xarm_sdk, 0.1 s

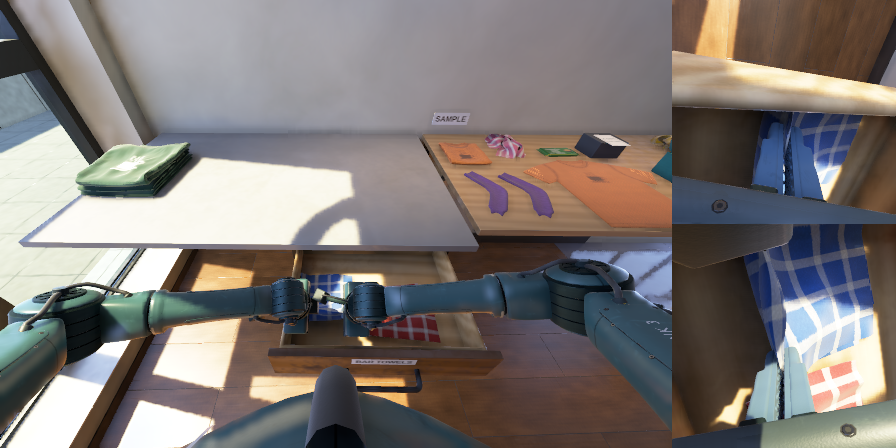R 453 -26 742, 41 18 -89, 91 -1 42, 4. L 459 80 743, 41 -3 -91, 91 0 41, 4. Base. Head 0 41. Camera 113 0 1341, 75 0 -66, 0 -100 0
right.set_servo_cartesian([453.1, -26.2, 742.2, 154.9, -9.4, 93.7])
right.set_gripper_position(27)
left.set_servo_cartesian([458.7, 80.4, 742.6, 155.7, 1.8, 89.2])
left.set_gripper_position(30)
base.move(0.0, 0.0, 0.0)
head.move(0.0, 41.4)

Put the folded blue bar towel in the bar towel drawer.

right.set_servo_cartesian([438.1, -26.2, 739.2, 154.9, -9.3, 93.7])
right.set_gripper_position(9)
left.set_servo_cartesian([444.7, 81.3, 738.6, 155.7, 1.6, 89.3])
left.set_gripper_position(2)
base.move(0.1, 0.2, 0.0)
